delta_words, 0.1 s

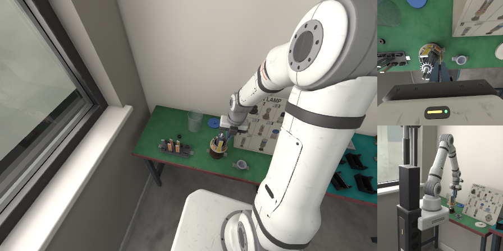R 190 620 404, 0 100 0, 98 0 -20, 4. Base. Camera 1547, 0 80 60, 100 0 0

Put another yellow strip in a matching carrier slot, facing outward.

R down 1 tipaway 0 open 15 B500500500
